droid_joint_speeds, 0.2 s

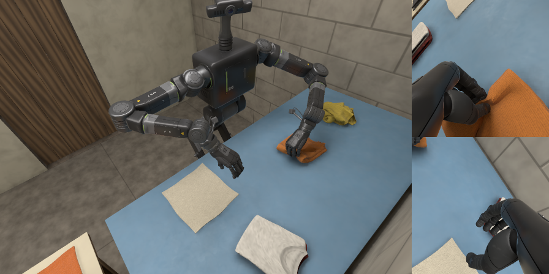R joints 54 91 -59 131 79 -49 14, 356 -307 982, 0 0 -100, 87 50 0, 47, tips 15 16 124, 21 78 126, 4 78 125, -13 78 122, -28 80 110. L joints 60 40 -80 101 85 -55 -37, 394 73 830, 0 5 -100, 0 100 5, 0, tips 15 -37 125, 20 -52 126, 4 -51 126, -13 -47 122, -28 -49 109. Torso joints 323. Base. Camera 790 -679 1712, -61 39 -69, 61 79 -9

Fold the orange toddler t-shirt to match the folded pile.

[0.00, 0.00, 0.00, 0.00, 0.00, 0.00, 0.00, 0.52, 0.000, 0.000, 0.000, 0.000, 0.000, 0.000, 0.000, 0.000, 0.000, 0.000, 0.000, 0.000, 0.000, 0.000, 0.000, 0.09, 0.07, 0.08, 0.14, 0.06, -0.10, 0.10, 1.00, 0.000, 0.000, 0.000, 0.000, 0.000, 0.000, 0.000, 0.000, 0.000, 0.000, 0.000, 0.000, 0.000, 0.000, 0.000, 0.000, 0.000, 0.000, 0.00]
